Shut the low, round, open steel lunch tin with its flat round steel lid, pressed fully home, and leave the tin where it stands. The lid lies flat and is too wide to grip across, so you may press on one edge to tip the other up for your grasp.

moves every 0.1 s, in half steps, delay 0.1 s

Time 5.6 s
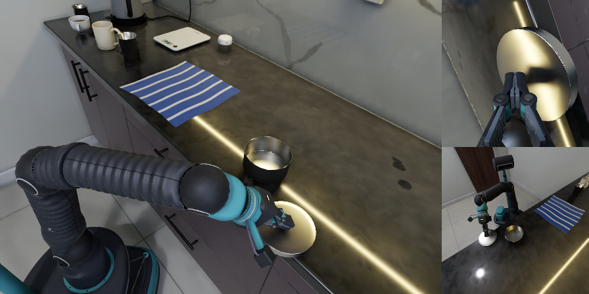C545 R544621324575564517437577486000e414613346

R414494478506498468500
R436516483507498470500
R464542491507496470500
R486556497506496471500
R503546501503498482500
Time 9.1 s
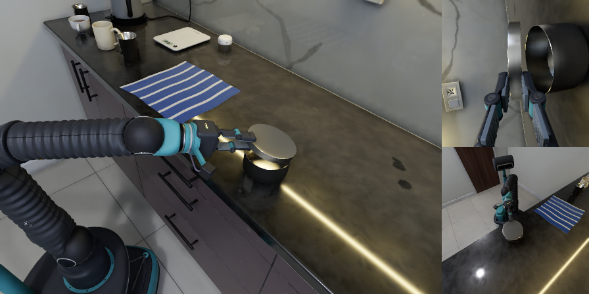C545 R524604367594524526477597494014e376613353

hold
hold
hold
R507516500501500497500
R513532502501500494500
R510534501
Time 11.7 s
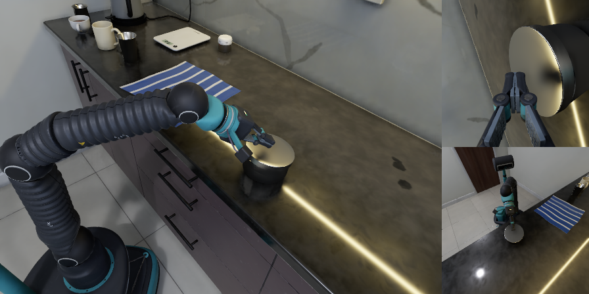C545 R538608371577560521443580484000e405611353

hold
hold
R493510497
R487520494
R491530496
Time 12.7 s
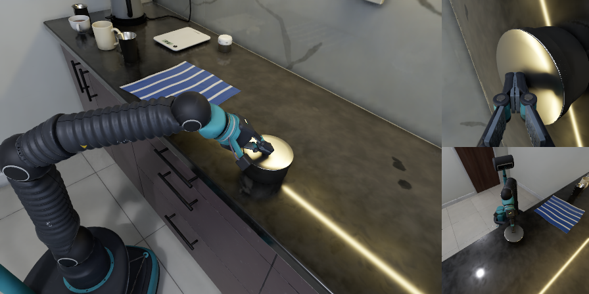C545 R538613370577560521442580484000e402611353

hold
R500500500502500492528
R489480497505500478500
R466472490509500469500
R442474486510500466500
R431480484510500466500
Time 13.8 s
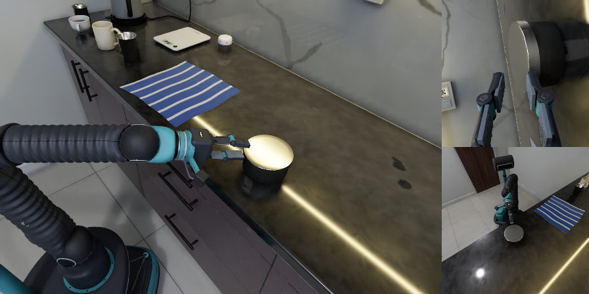C545 R521612366593527526474596493028e372614354

R514532503
R515512505
R509498504
R503490501
R500488500
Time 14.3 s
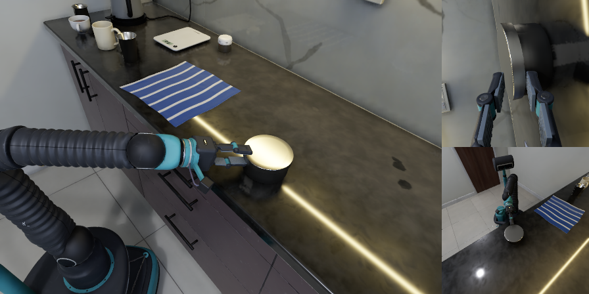C545 R523617366593527526473596493028e374613353

R500488500
R500492500
hold
hold
R500506500
R500510500
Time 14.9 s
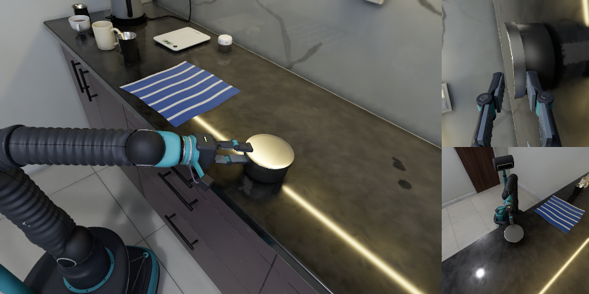C545 R523615366593528526473596493028e374613353

R500512500
R497510499
R489504497
R475496494
R461480491498500508500
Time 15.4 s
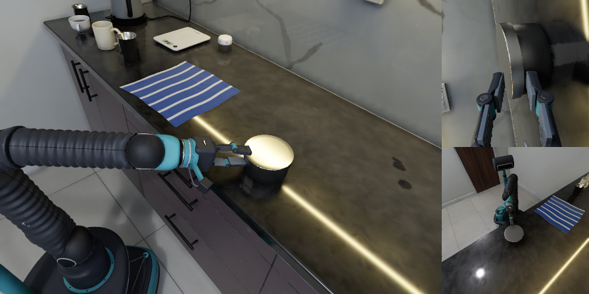C545 R522617366593528526473596493028e373614353

R450464488494500518540
R446448484492500526540
R443436483493500530540
R448432485493500530540
R457434487493500528540
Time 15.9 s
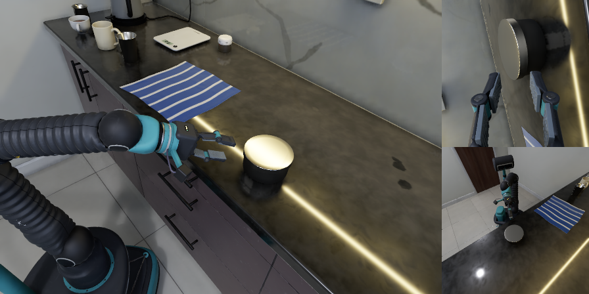C545 R509606363587543524459590488045e369615355

R468446489495500522532
R478462495495500515500
R490480499496500509500
hold
hold
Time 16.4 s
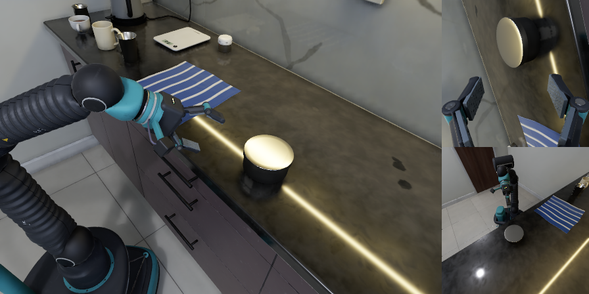C545 R501594360578558521444581484088e375613355

hold
hold
hold
hold
hold
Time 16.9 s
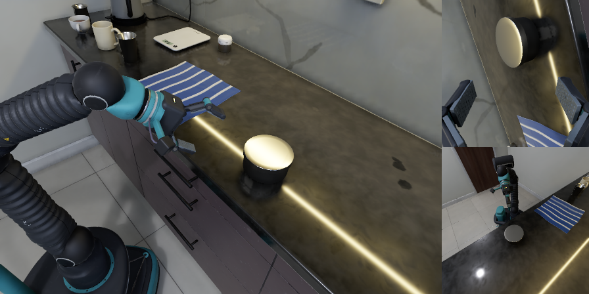C545 R502594360578559522443581484096e376613354

hold
hold
hold
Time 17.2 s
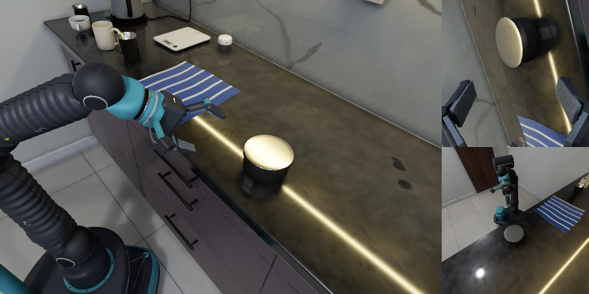C545 R502594360578559522443581484096e376613354

hold
hold
hold
hold
hold
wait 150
done
